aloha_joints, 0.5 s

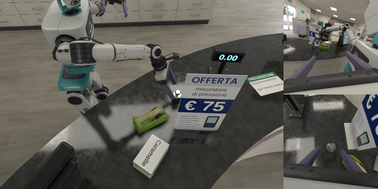R joints -39 136 29 96 -80 51 56, 585 -371 98, 45 -13 -89, -29 -96 0, 90. L joints 19 54 18 139 -52 69 2, 291 111 273, 12 -97 -21, -91 -19 38, 128. Torso joints 381. Camera 378 -964 836, 4 61 -79, 100 -7 0
[0.334, 0.944, 0.306, 2.420, -0.914, 1.200, 0.028, 1.00, -0.683, 2.374, 0.503, 1.680, -1.402, 0.891, 0.974, 0.70, 0.381]

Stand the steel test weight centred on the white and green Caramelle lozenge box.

[0.333, 0.944, 0.307, 2.420, -0.914, 1.201, 0.028, 1.00, -0.875, 2.425, 0.491, 1.567, -1.448, 0.744, 0.992, 0.70, 0.381]
